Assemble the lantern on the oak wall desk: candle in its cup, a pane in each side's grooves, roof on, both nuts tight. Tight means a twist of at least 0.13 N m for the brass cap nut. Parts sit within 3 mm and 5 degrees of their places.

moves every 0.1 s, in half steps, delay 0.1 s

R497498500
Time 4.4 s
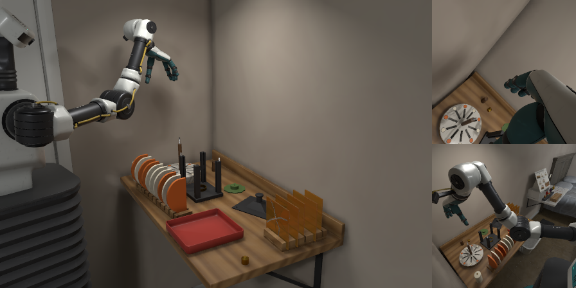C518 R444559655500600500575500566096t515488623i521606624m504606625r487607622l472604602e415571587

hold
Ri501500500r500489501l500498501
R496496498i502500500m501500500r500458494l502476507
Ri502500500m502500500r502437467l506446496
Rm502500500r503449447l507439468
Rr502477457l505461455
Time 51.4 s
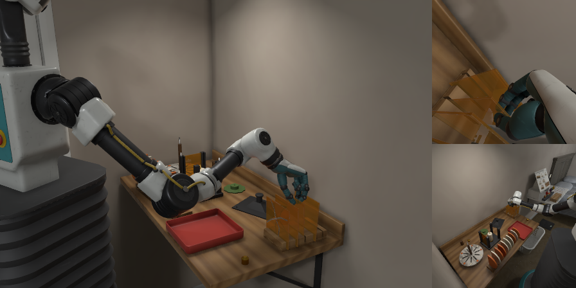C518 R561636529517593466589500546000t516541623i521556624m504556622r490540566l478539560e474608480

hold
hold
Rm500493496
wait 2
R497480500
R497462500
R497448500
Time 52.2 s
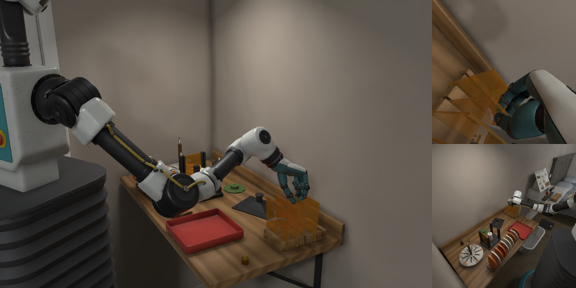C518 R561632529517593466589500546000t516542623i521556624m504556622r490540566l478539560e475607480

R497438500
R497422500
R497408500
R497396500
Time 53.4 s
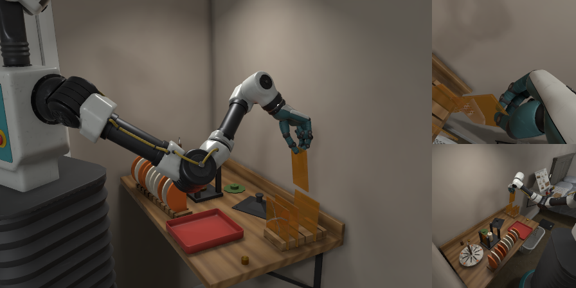C518 R561594529517593466589500546000t517542623i521557624m504555622r490540566l478539560e486593486

B499500500
B492504500
B479512501
B467519501
B458524501
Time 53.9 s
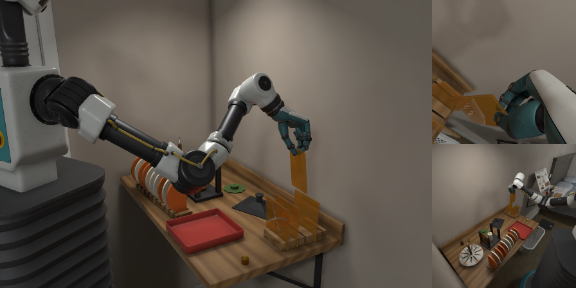C518 R559596528516593466589501546000t517542623i521557624m504555622r490540566l478539560e482593484

R487488493 B456525502
B458524502
B468519501
B482510500
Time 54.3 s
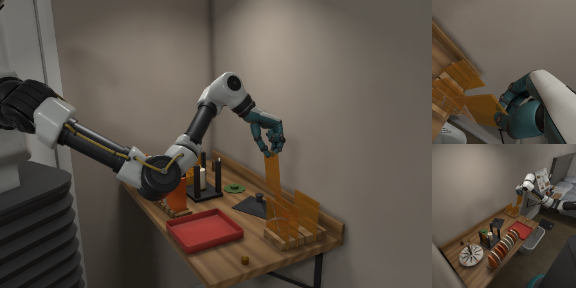C518 R535593515518593467589500546000t517542623i521557624m504555622r490540566l478539560e460593473

hold
hold
hold
hold
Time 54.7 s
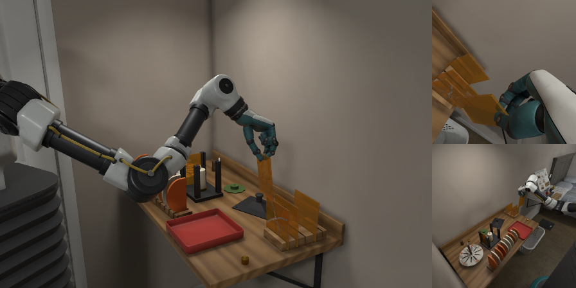C518 R535595515517593466589501546000t517542623i521557624m504555622r490540566l478539560e459593472

hold
hold
hold
hold
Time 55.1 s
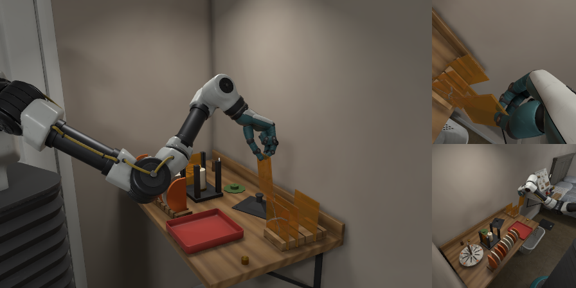C518 R534594514517593466589500546000t517542623i521557624m504555622r490540566l478539560e459593471

hold
hold
R488492517500496500500
R478488535500490500500
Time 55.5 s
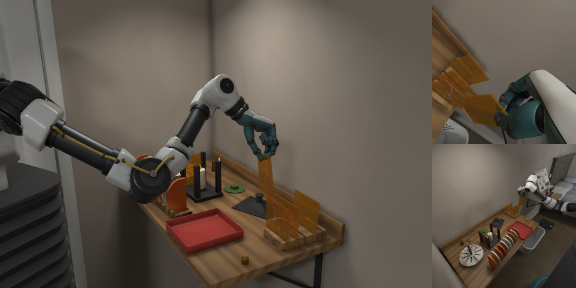C518 R534594515517593466589500546000t517542623i521557624m504555622r490540566l478539560e459593472

R466486557500480500500
R459488573500474500500
R453488587500464503500
R450488595500452503500
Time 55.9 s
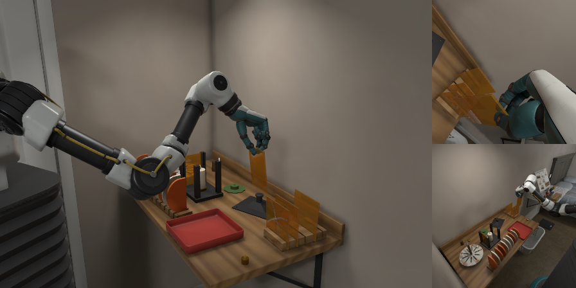C518 R529593525521593469582500557000t517542623i521557624m504555622r490540566l478539560e456596481

R448488596500442503500
R448488591498438504500
R453488584498434504500
R454490580498432504500
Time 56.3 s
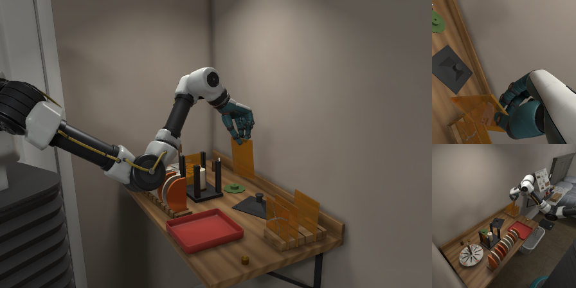C518 R519591546529593478554503584000t517542623i521557624m504555622r490540566l478539560e452597494

R456492578500430503500
R457492577500432503500
R457492580498432504500
R456492584497432503500
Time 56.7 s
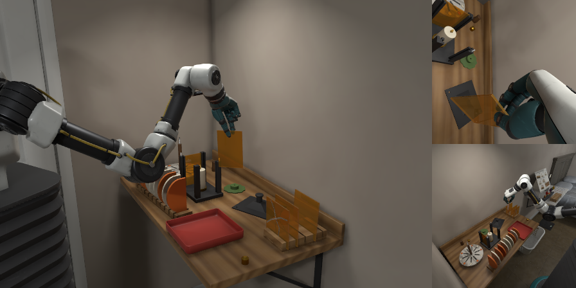C518 R510590563535593492508505600000t517542623i521557624m504555622r490540566l478539560e451594502

R453492589499436501500
R450494595499442501500
R448496596497450500500
R451500591497460500500
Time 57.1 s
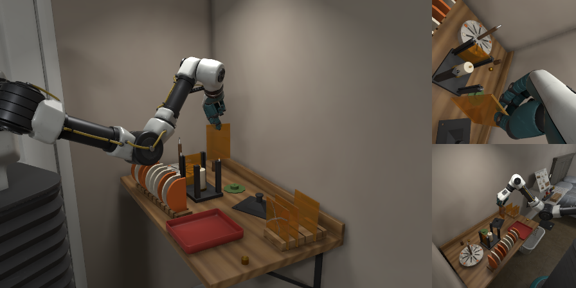C518 R501589582533594506462507592000t517542623i521557624m504555622r490540566l478539560e447585516

R457508577500468500500
R466516560500478500500
R481522532
R491522508
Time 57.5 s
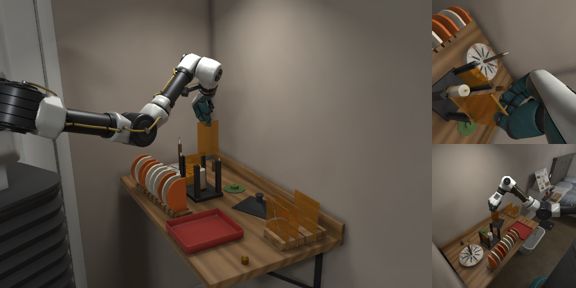C518 R493592599531594512441509580000t517542623i521557624m504555622r490540566l478539560e442576528

R497514497501500499500
hold
hold
hold
